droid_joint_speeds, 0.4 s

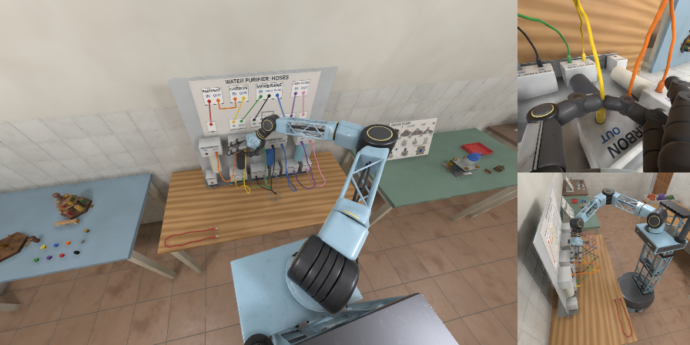R joints 55 81 81 102 -66 49 -45, 779 55 1144, 20 52 -83, 7 84 54, 0, tips 0 -13 157, 30 102 173, 0 7 158, -30 101 173. Torso joints 740. Base. Head -16 50. Camera 12 182 1887, 62 -18 -77, -28 -96 0

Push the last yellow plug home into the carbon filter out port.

[0.14, -0.09, 0.09, 0.27, -0.13, -0.01, 0.30, 0.80, 0.000, -0.031, 0.006, 0.000, 0.035, -0.026, 0.000, 0.044, 0.012, 0.000, 0.037, -0.029, 0.002, 0.001, 0.000, 0.000, 0.00, 0.00]
